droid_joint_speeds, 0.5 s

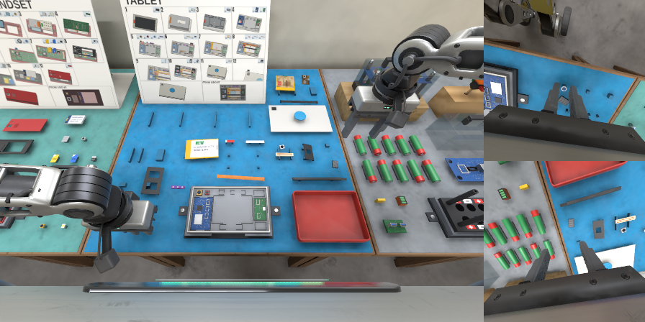R joints 96 56 -115 99 -90 69 -135, 445 -290 112, 0 0 -100, 4 100 0, 58. L joints 69 65 -115 136 49 -68 81, 233 226 26, 0 0 -100, 1 100 0, 19. Torso joints 462. Base. Head 0 58. Camera 109 0 518, 53 0 -85, 0 -100 0

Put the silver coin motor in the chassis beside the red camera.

[0.00, 0.00, 0.00, 0.00, 0.00, 0.00, 0.00, 0.47, -0.02, -0.01, 0.00, -0.02, -0.02, 0.01, 0.01, 0.83, 0.000, 0.000, 0.000, 0.000, 0.00, 0.00]
